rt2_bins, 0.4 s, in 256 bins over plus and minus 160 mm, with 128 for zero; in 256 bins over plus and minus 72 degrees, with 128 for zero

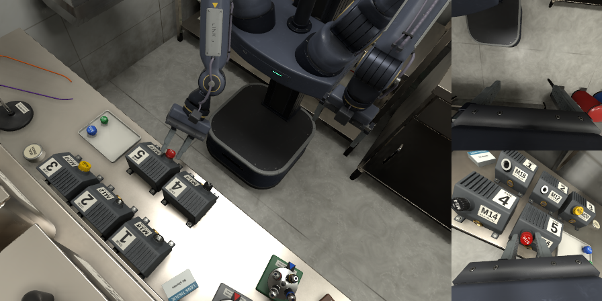R 626 17 77, 71 0 -71, 40 -82 40, 35. L 316 325 164, 0 0 -100, 0 100 0, 110. Camera 893 351 840, -42 -26 -87, -64 77 8

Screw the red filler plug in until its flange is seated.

0 128 128 129 127 128 129 255 128 128 128 128 128 128 0
